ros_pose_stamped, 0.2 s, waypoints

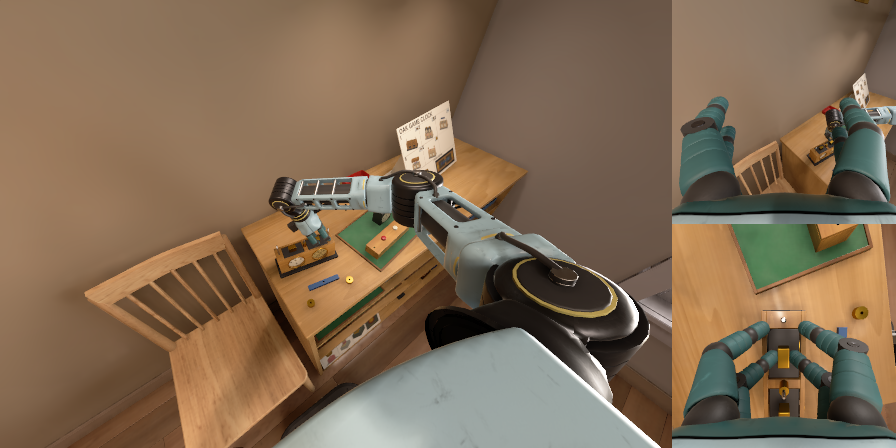R 525 -251 100, -6 -37 -93, -99 16 0, 29, tips 18 -23 132, 19 23 132, -19 12 130, -19 -13 131. L 435 198 561, 79 -60 -14, -61 -79 -1, 112, tips 19 66 131, 19 -66 131, -19 -66 131, -19 66 131. Base. Head -33 48. Camera 119 -42 672, 55 -37 -75, -55 -83 0
right_pose: {position: {x: 0.5249, y: -0.2511, z: 0.1004}, orientation: {x: 0.637, y: -0.747, z: 0.124, w: 0.145}}
right_gripper: {position: 0.0291}
right_thumb: {thumb_x: 0.0185, thumb_y: -0.0226, thumb_z: 0.1315}
right_index: {index_x: 0.0186, index_y: 0.0227, index_z: 0.1315}
right_middle: {middle_x: -0.0186, middle_y: 0.0119, middle_z: 0.1304}
right_ring: {ring_x: -0.0186, ring_y: -0.0134, ring_z: 0.1306}
left_pose: {position: {x: 0.4355, y: 0.1976, z: 0.5613}, orientation: {x: 0.714, y: -0.245, z: 0.621, w: 0.209}}
left_gripper: {position: 0.1117}
left_thumb: {thumb_x: 0.0186, thumb_y: 0.0661, thumb_z: 0.1310}
left_index: {index_x: 0.0186, index_y: -0.0662, index_z: 0.1310}
left_middle: {middle_x: -0.0186, middle_y: -0.0662, middle_z: 0.1310}
left_ring: {ring_x: -0.0186, ring_y: 0.0662, ring_z: 0.1310}
base: {forward: 0.0000, left: 0.0000, turn_left: 0.000}
head: {pan: -0.584, tilt: 0.845}

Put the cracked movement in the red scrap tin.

right_pose: {position: {x: 0.5253, y: -0.2513, z: 0.1067}, orientation: {x: 0.636, y: -0.747, z: 0.124, w: 0.145}}
right_gripper: {position: 0.0290}
right_thumb: {thumb_x: 0.0185, thumb_y: -0.0228, thumb_z: 0.1315}
right_index: {index_x: 0.0186, index_y: 0.0234, index_z: 0.1314}
right_middle: {middle_x: -0.0186, middle_y: 0.0005, middle_z: 0.1260}
right_ring: {ring_x: -0.0186, ring_y: -0.0011, ring_z: 0.1248}
left_pose: {position: {x: 0.4355, y: 0.1974, z: 0.5613}, orientation: {x: 0.715, y: -0.245, z: 0.621, w: 0.208}}
base: {forward: -0.0001, left: -0.0001, turn_left: 0.000}
